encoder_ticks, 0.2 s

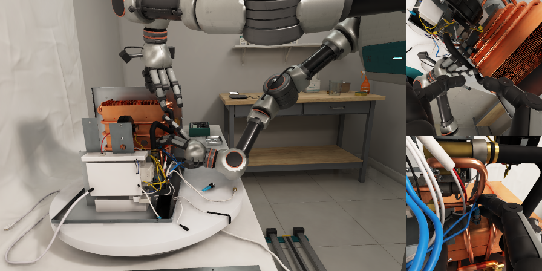R joints 55 -6 -122 38 -35 -75 136, 743 29 229, 98 -3 19, -18 8 98, 3, tips 0 -8 144, 23 6 146, 0 13 147, -23 90 139. L joints 82 13 -67 48 -103 85 -15, 734 60 393, 16 -25 -96, 66 -70 29, 23, tips 0 21 129, 23 -103 129, 0 -20 131, -23 -102 129. Torso joints 841. Base. Camera 475 794 475, 16 -95 -26, -99 -16 -3
2671,1979,661,2480,1648,1191,3598,3,0,-8,144,23,6,146,0,13,147,-23,90,139,2981,2199,1287,2596,881,3012,1873,23,0,21,129,23,-103,129,0,-20,131,-23,-102,129,841,0,0,2048

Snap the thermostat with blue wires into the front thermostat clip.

2671,1980,662,2480,1647,1191,3599,0,0,-6,143,23,6,146,0,7,145,-23,90,139,2981,2199,1286,2595,881,3012,1873,24,0,21,129,23,-103,129,0,-19,131,-23,-103,129,841,0,0,2048
